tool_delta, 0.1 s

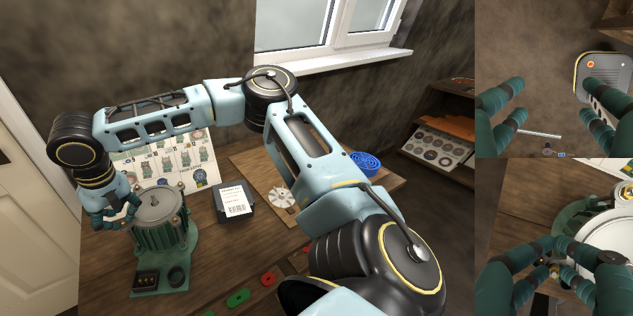R -267 386 289, -13 98 11, 67 0 74, 0, tips 18 -6 130, 19 7 130, -19 13 131, -19 -13 131. L -450 333 -227, 0 100 0, 65 0 76, 56, tips 19 36 131, 19 -36 131, -19 -37 131, -19 36 131. Base. Head -49 37. Camera 574, 0 61 79, 100 0 0

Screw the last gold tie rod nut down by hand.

R500502500497500513500t500502499i500496499m500495498r500506498 L500500500500500500499t500500500i500500500m500500500r500500500 B500500500 E501500
